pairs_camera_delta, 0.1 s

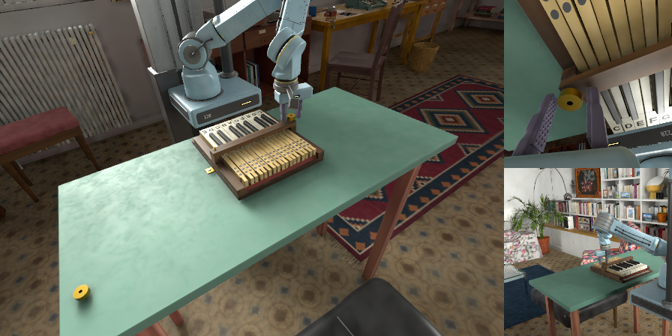R 101 -155 793, 7 77 63, -94 26 -22, 38. Base. Camera 479, -8 -77 -63

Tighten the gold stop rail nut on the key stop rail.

position x=+5 y=+4 z=-6 rotation rx=-1.3 ry=-19.9 rz=-16.6 | base forward=+0 left=+0 turn_left=+0.0
